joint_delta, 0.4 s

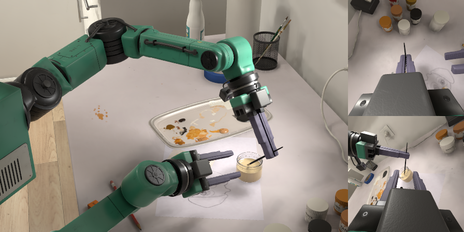R joints 73 -7 -95 79 22 -19 100, 451 351 105, 30 91 -30, 61 -42 -67, 34. L joints 40 96 -34 100 107 -60 -15, 501 446 96, 56 -24 -80, -35 -94 4, 2. Torso joints 567. Camera 827 -479 791, -44 72 -53, 86 52 -1

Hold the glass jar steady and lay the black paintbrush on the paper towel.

R500500500499500500500500 L513597431602551620347498
